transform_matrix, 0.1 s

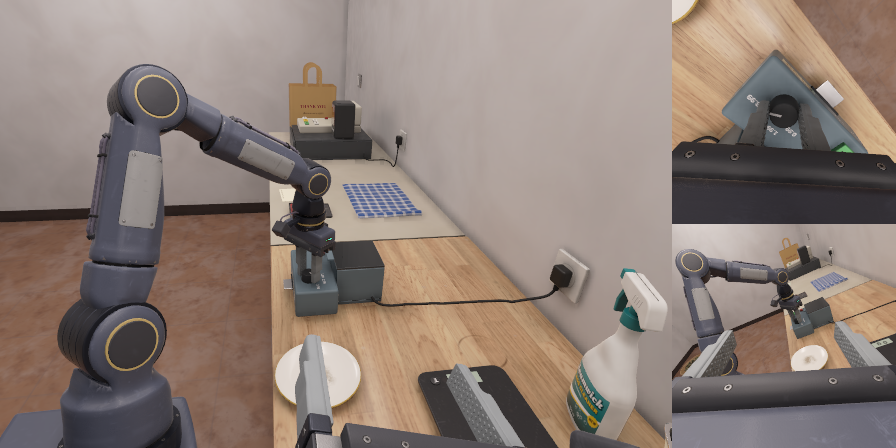R 373 -73 353, 2 100 -9, 95 -5 -30, 110. L 364 464 87, -1 0 -100, -65 76 0, 32. Camera 295 -269 572, 15 88 -44, 99 -16 3
right matrix: 0.308 0.951 0.025 0.373 0.075 -0.050 0.996 -0.073 0.948 -0.305 -0.087 0.353; gripper: 0.110
left matrix: -0.763 -0.647 -0.006 0.364 -0.647 0.763 0.000 0.464 0.005 0.004 -1.000 0.087; gripper: 0.032

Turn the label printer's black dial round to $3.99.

right matrix: 0.307 0.951 0.025 0.372 0.075 -0.050 0.996 -0.072 0.949 -0.304 -0.087 0.353
left matrix: -0.768 -0.641 -0.005 0.364 -0.641 0.768 0.002 0.465 0.002 0.005 -1.000 0.088; gripper: 0.046
